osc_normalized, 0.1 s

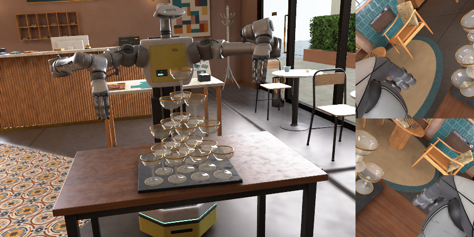R 617 -336 277, 0 0 -100, 100 8 0, 100, tips 9 -8 134, 25 106 137, 6 111 136, -12 111 131. L 704 319 390, 0 0 -100, -90 43 0, 103, tips 9 8 134, 25 -110 135, 6 -110 135, -11 -111 131. Base. Camera 1973 -174 609, -96 11 -27, 13 99 -6

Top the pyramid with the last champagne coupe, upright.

[0.000, 0.000, 0.000, 0.000, 0.000, 0.000, -0.94, 0.000, 0.000, 0.000, 0.000, 0.000, 0.000, 0.000, 0.000, 0.000, 0.000, 0.000, 0.000, 0.000, 0.003, 0.000, 0.000, 0.000, 0.000, -0.98, 0.000, 0.000, 0.000, 0.000, 0.000, 0.000, 0.000, 0.000, 0.000, 0.000, 0.000, 0.000, 0.000, 0.000, 0.000]
